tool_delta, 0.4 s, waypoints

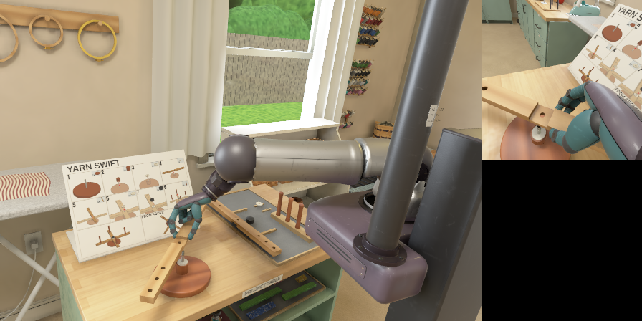R -117 571 875, -6 90 -44, -99 -1 12, 27, tips 16 25 124, 23 68 125, 5 67 125, -10 43 56, -22 42 51. Camera 1479, 3 35 94, 100 -9 0

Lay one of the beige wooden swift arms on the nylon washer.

R492488517500503500486t504542480i498478492m501479490r500499500l500500500
